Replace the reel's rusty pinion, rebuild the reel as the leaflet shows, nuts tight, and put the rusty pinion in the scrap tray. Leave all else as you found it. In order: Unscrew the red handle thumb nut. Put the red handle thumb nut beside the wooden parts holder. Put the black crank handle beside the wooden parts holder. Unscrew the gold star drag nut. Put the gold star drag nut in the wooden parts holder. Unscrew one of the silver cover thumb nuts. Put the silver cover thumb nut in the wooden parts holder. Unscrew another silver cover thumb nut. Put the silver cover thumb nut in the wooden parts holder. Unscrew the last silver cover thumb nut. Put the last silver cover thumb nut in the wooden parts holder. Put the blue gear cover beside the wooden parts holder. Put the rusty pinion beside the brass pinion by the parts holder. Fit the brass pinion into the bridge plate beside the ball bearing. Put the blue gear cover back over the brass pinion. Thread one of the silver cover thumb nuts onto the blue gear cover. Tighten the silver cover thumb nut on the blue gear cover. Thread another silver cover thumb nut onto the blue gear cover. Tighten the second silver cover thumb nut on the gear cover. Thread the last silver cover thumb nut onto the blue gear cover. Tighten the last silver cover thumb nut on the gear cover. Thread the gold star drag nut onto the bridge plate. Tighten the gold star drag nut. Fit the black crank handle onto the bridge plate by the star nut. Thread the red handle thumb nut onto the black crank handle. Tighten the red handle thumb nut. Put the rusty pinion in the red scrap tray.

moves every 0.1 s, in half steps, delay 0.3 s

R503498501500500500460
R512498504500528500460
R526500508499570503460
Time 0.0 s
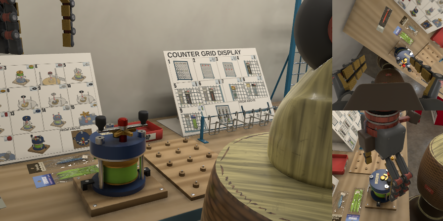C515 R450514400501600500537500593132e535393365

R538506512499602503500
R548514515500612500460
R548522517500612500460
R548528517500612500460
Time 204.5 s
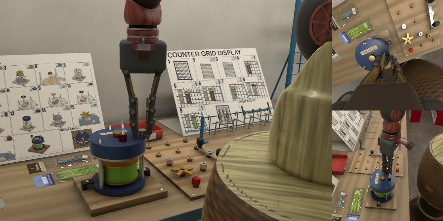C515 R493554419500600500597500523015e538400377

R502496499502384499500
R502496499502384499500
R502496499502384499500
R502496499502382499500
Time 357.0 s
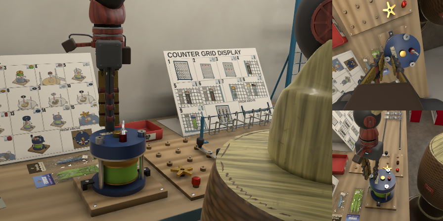C515 R474555429500600500531500405022e526405385

R502496499500382500500
R502498499500382500500
R502498499500382500500
R503498501502382499500
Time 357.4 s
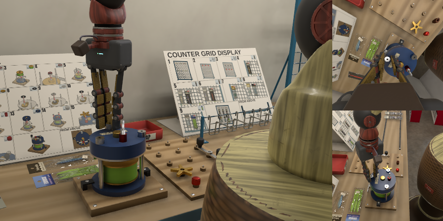C515 R474555429500600500591500459022e526405385

R502496499501382502500
R502496499500382500500
R502496499500382500500
R502498499502380499500
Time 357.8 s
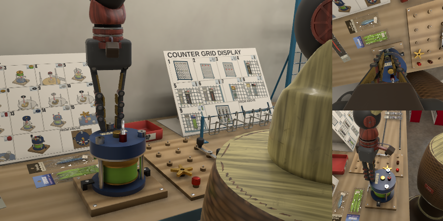C515 R474555430500600500595500530022e526405385

R502498499500382500500
R502498499500382500500
R500496500500382500500
R502496499503382501500
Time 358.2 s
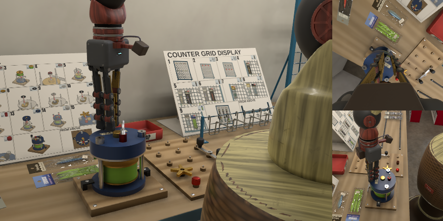C515 R474555430500600500531500595022e526405385

R501496497501382502500
R501498497500382500500
R502498499502382499500
R502498499502380499487
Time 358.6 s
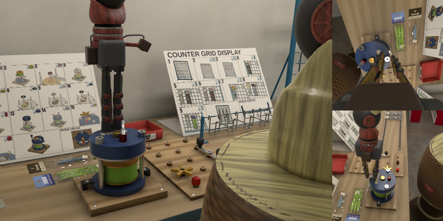C515 R474555430500600500451500587022e526405385

R501496497500382500500
R501496497500390500500
R502498499500428500500
R502498499500470500500
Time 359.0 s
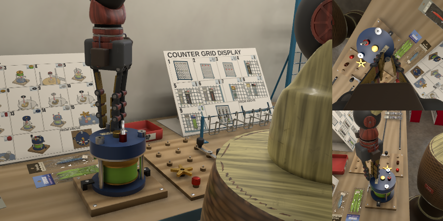C515 R474555430500600500402500522022e526405385

hold
hold
hold
hold
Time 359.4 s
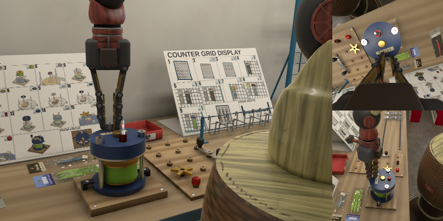C515 R474555430500600500402500479016e525406385

R502496499500546500500
R502496499500592500500
R504496499500616500500
R504496499500618500500
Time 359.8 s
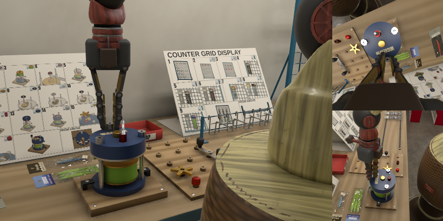C515 R474555430500600500402500480015e526405385

R504496499500620500500
R504496499500620500500
R504496499500618500500
R504496499500618500500
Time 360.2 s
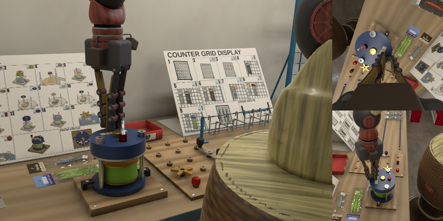C515 R474555430500600500419500558015e526405385

R504496499500618500500
R504496499500618500500
R504496499498618501500
R504496499498620501500
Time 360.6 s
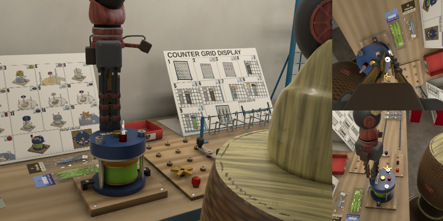C515 R474555430500600500489500599015e526405385

R504496499500620500500
R503496497500618500500
R503496497500618500500
R503496497500618500500
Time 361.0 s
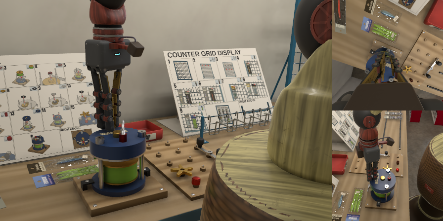C515 R474555430500600500558500581015e526405385

R503496497498618501500
R501496497498618501500
R501496497500620500500
R501496497500620500500
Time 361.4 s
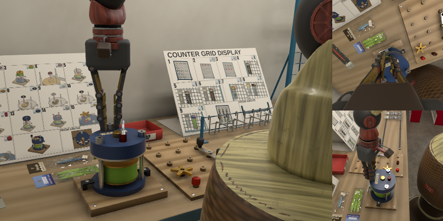C515 R474555430500600500600500501015e526405385

R502496499500618500500
R502496499500618500500
R502496499500618500500
R502496499500620500510
